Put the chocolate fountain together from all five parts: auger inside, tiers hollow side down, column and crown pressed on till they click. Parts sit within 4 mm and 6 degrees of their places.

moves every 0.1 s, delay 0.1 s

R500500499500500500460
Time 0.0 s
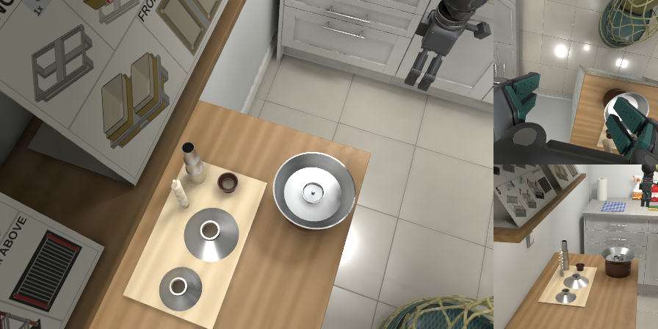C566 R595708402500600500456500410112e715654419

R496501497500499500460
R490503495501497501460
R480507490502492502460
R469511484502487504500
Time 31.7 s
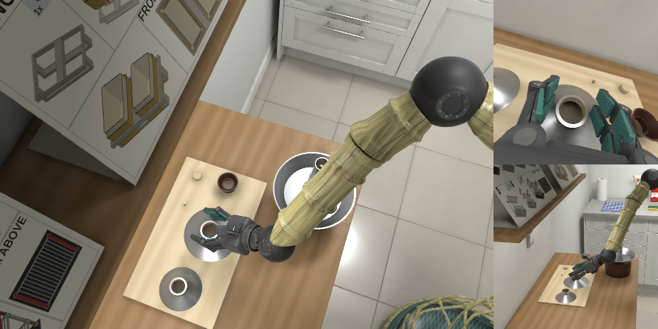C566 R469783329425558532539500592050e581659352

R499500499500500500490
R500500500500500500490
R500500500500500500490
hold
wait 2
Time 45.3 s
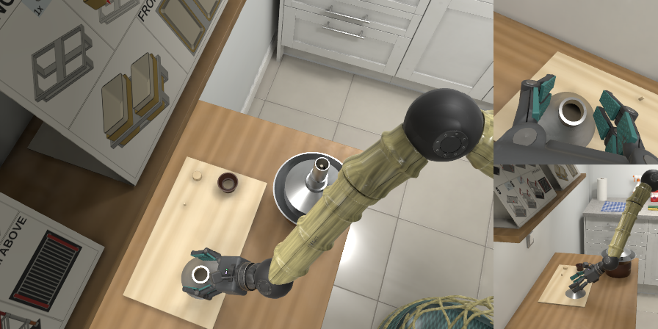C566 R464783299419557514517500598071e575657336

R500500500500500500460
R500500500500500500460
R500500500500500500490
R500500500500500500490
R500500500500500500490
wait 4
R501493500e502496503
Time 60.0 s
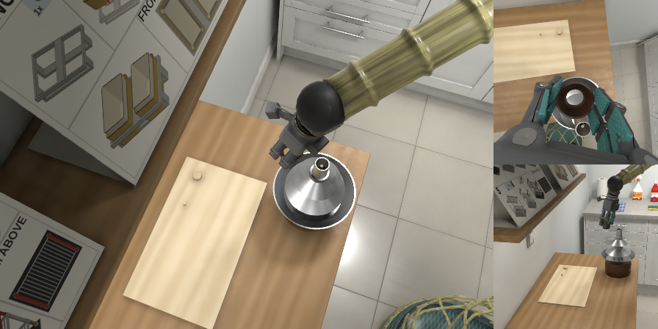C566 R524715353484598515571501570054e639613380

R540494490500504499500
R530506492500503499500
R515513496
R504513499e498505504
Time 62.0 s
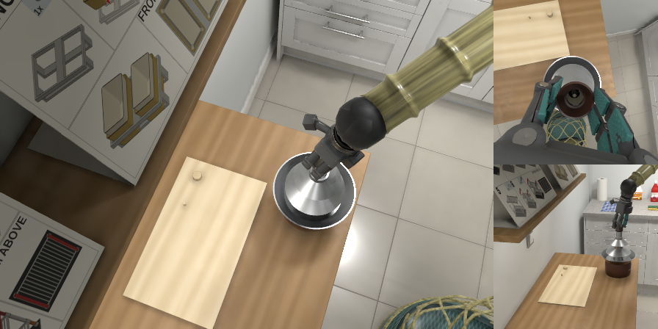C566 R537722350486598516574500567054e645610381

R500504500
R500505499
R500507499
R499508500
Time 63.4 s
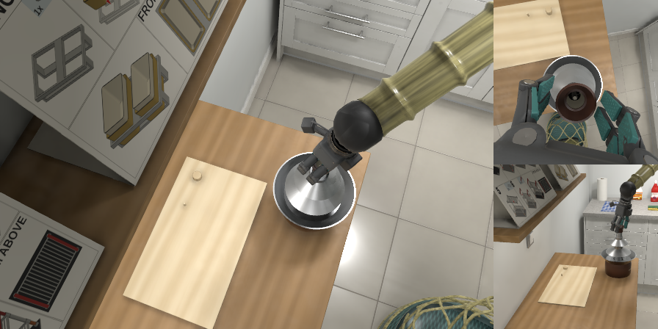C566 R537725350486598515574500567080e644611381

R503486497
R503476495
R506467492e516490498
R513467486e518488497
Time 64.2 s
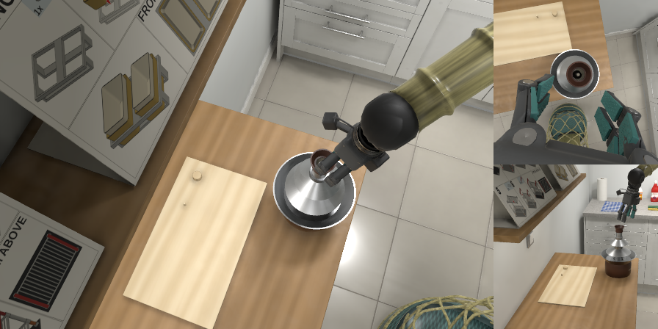C566 R547707339486598516574500567080e656602377

R512500486e504496496
R505500494e502498499
Re500499500
hold
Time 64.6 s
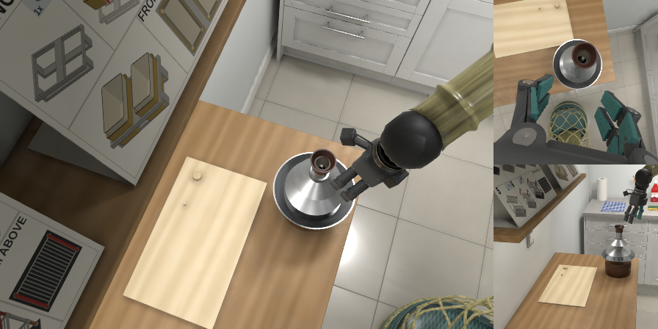C566 R551707334486598515574500567080e657600375

hold
hold
hold
hold
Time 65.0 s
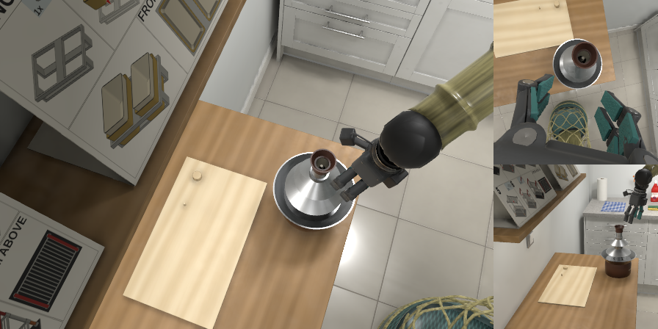C566 R551707334486598515574500567080e657600376

hold
hold
hold
hold
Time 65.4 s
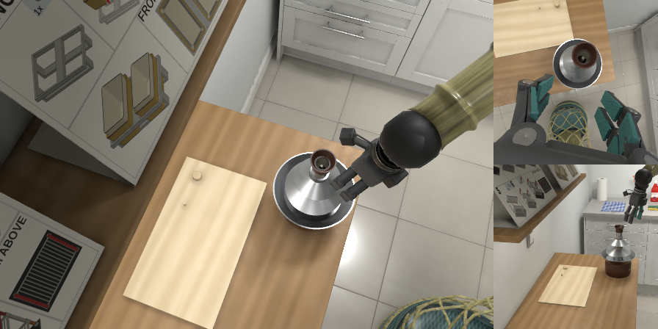C566 R551707334486598515574500567080e657600376

done
